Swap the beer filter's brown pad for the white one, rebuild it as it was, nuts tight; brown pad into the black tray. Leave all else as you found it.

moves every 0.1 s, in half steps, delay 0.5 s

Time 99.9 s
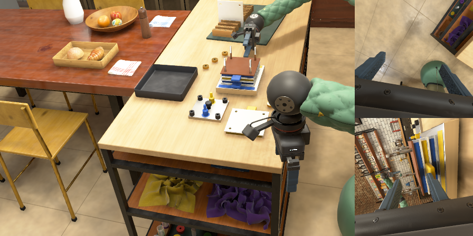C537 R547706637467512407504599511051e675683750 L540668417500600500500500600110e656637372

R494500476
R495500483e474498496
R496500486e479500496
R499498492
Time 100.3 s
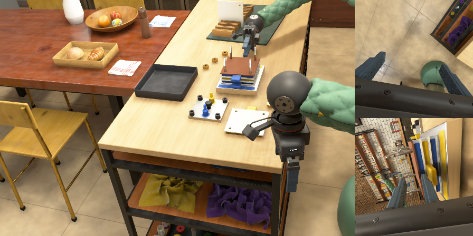C537 R546707634466512407504599511031e672684750 L540668417500600500500500600110e656637372

hold
hold
hold
R502498499500500500470
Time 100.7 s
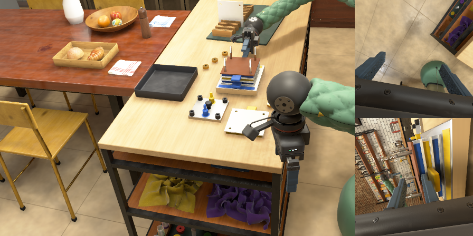C537 R545707630466512407504599511031e669684749 L540668417500600500500500600110e656637372

hold
hold
hold
hold
hold
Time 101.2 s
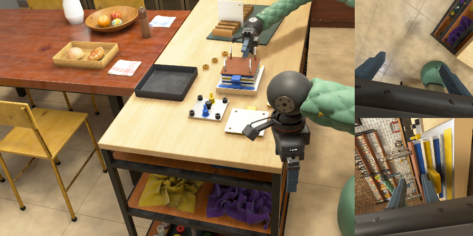C537 R545707629466512407504599511031e668684749 L540668417500600500500500600110e656637372

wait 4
R502496499
hold
hold
hold
R503490501494500502500
R503484501489500505500
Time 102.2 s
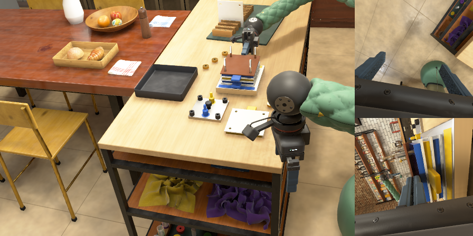C537 R545707629466512407504599512003e668684749 L540668417500600500500500600110e656637372

R503476501484500504500
R503468501483500505500
R503466501489500505500
R502466499
R502464499
R503466501
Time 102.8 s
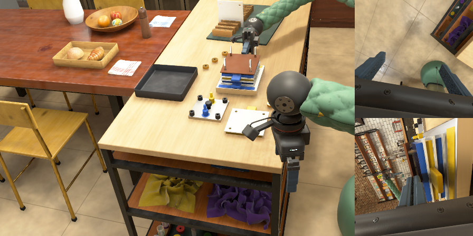C537 R545705629466507406502600507003e669685749 L540668417500600500500500600110e656637372

R503466501498500501500
R502466499
R502472499
R501480502
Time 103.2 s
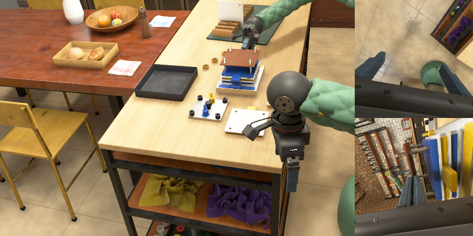C537 R545699629466500406500600500003e669685749 L540668417500600500500500600110e656637372

R501488502
hold
hold
hold
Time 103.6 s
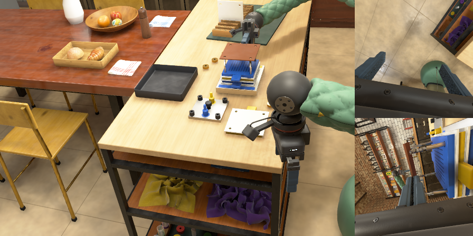C537 R545692629466500406500600500003e670684749 L540668417500600500500500600110e656637372

R500490500
R492482501502500499500
R475478502504500498500
R456478504506500498500
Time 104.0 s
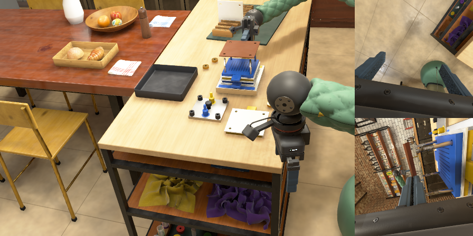C537 R545691629466500406500600500003e670683749 L540668417500600500500500600110e656637372

R431482507507500497500
R413488509510500498500e419494478
R398496511512500497500e408490472
R390500512513502495500
R388508513513502495500
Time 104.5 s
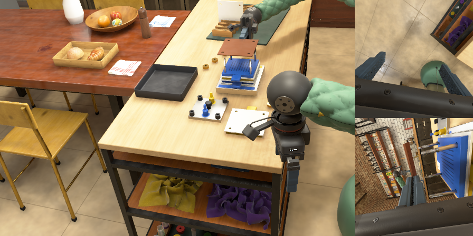C537 R541688630466502406501600502003e665683748 L540668417500600500500500600110e656637372

R387512511514502496500
R390516512514502496500
R390520512511502495500e405490449
R388524513511502495500
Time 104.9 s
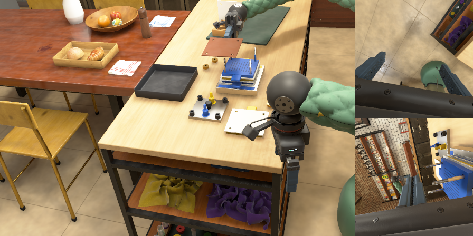C537 R521686632466510406503600509003e649681743 L540668417500600500500500600110e656637372

R394526512514502496500
R403532511512502497500
R409536511512502497500
R428538509509502496500
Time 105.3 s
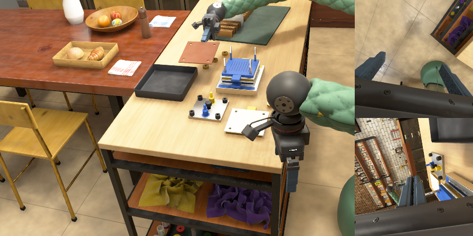C537 R497690634466520408507598519003e629680734 L540668417500600500500500600110e657637372

R450534506507502497500
R472528505
R489518505503502501500
R499508503
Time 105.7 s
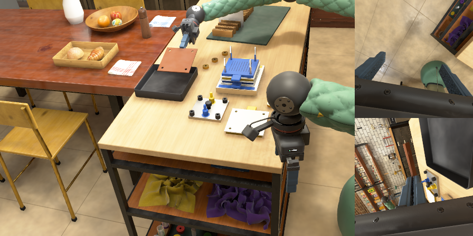C537 R477695636467528410510596526003e616679726 L540668417500600500500500600110e657637372

hold
hold
hold
R501502497
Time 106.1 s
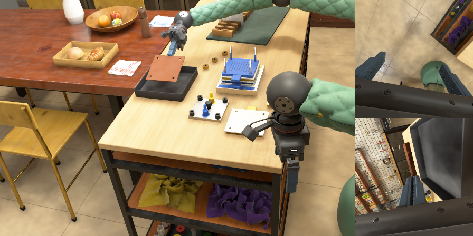C537 R465704638467534412512594531003e606680718 L540668417500600500500500600110e657637372

R502508495500498500500
R501516491
R499522487
R497528484e481516480
R497530484e478516479 Le483496507
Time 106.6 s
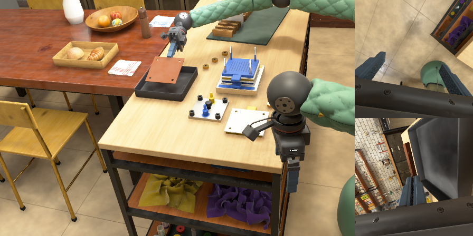C537 R465705638466534412512594532003e606680718 L540668417500600500500500600110e657637372

R497530484e478518479
R497528488
R498514490
R500510496
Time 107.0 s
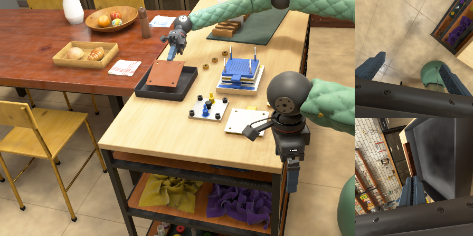C537 R464708636467534412512594532003e605682717 L540668417500600500500500600110e657637372

hold
hold
hold
R503498501500500500521
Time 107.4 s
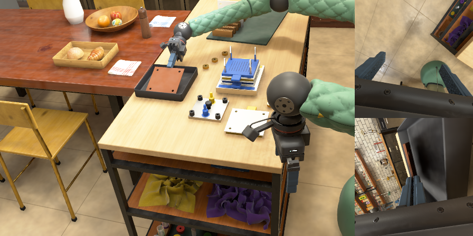C537 R463715632467534412512594532003e603684715 L540668417500600500500500600110e657637372

hold
hold
hold
hold
hold
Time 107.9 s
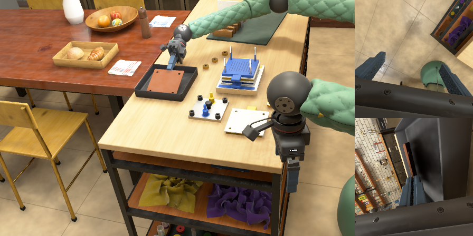C537 R463717632467534412512594532003e603685714 L540668417500600500500500600110e657637372

R503498501502500499500
R502502499509500496500
R502508499517500493500
R501510497523500492500
R501514497527500491500
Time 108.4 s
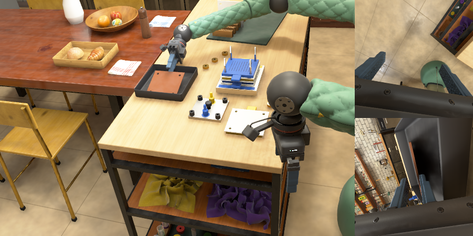C537 R463717632467534412512594532024e603685714 L540668417500600500500500600110e657637372

R501514497528500490500
R499516498528500490500
R499514498525500492500
R500510500520500491500
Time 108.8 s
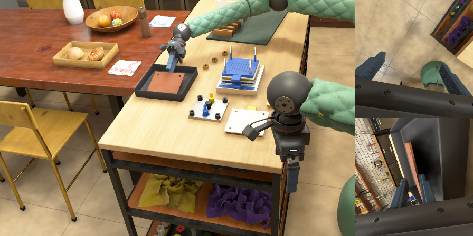C537 R463719631469545416516589542024e601680713 L540668417500600500500500600110e657637372

R503506501515500494500
R503500503
R505496507
R505490511
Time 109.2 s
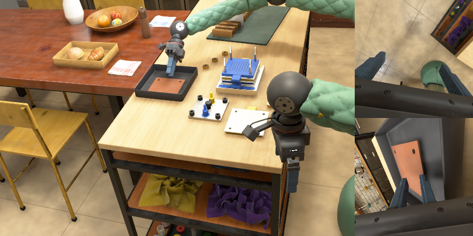C537 R462723630473562427522578559024e598671709 L540668417500600500500500600110e657637372

R506484515
R508478518
R512476523
R512474523e499488498
